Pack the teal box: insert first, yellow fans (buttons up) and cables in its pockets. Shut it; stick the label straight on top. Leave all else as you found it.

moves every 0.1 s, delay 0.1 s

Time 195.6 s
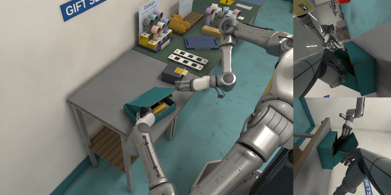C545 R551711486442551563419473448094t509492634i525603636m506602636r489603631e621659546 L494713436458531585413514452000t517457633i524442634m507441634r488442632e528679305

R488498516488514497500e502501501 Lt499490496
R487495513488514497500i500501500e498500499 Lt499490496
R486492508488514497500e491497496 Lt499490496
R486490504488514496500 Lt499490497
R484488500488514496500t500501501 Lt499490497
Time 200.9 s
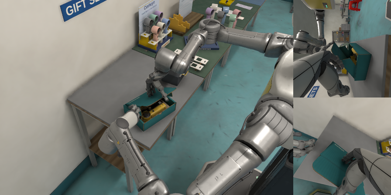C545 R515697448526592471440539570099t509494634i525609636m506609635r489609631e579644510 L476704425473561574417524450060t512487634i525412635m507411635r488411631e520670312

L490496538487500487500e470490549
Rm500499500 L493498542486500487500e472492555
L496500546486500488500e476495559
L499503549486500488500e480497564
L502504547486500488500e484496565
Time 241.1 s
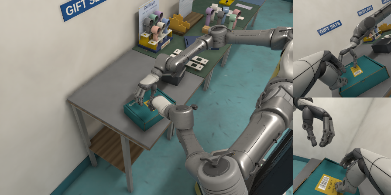C545 R501716457487591460425464444053t513515634i525584635m507584635r489584631e601666535 L515702432485591538561539431014t516465634i524435636m506434636r489434631e549636313

R510504491t499495500
R510504491t499495500
R510504491t499496500
R510504491t499496500
R510504491t499497500
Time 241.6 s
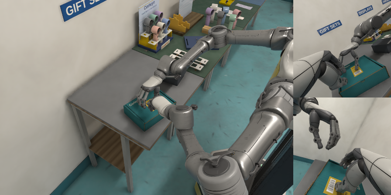C545 R504717453487591460425465444052t513515634i525584635m507584635r489584631e602668536 L515702431485591538561539431014t516465634i524435636m506434636r489434631e549636313

R509504491
R506504494t500497500
hold
R503503498
Rt500497500
R503501499 Lt500501501i500498500m500498500r500498500
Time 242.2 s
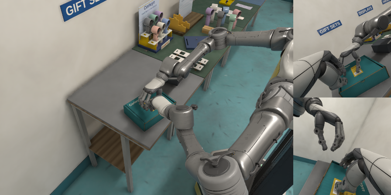C545 R507717450487591460425465444051t513517634i525584635m507584635r489584631e603670536 L515702432485591538561539431014t516465634i524435636m506434636r489434631e549636313

R504494501t500498500 Lt499505501i500494500m500495500r500495500
R506483504 Lt499508500i500491500m500491500r500491500
R511472511t500501500 Lt498510500i500490500m500490500r500490500
R516467517t500502500 Lt499508500i500492500m500492500r500492500
R518466520t500503500 Lt499505500
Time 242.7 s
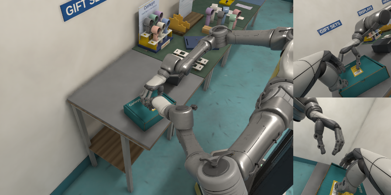C545 R509711451487590460425464445052t513515634i525584635m507584635r489584631e604668540 L515702431485591538561539431030t515472635i524426636m506426636r489425631e549636313

R517467519
R514473516
R511480511
R507489505
hold
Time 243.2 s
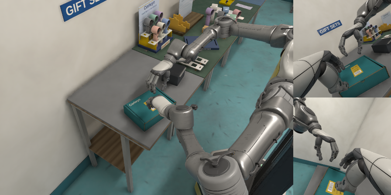C545 R516696460486590459425464445050t513518634i525584635m507584635r489584631e611659550 L515702431485591538561539431040t514477635i524421636m506422636r489421631e549636313

hold
hold
hold
hold
hold
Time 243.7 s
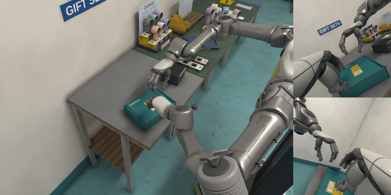C545 R517695461487590459425464445050t513518634i525584635m507584635r489584631e611659551 L515702431485591538561539431040t514477635i524421636m506422636r489421631e549636313

hold
hold
hold
hold
hold
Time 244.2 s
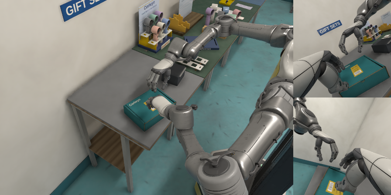C545 R517695461487590459425464445050t513518634i525584635m507584635r489584631e611659551 L515702431485591538561539431040t514477635i524421636m506422636r489421631e549636313

done
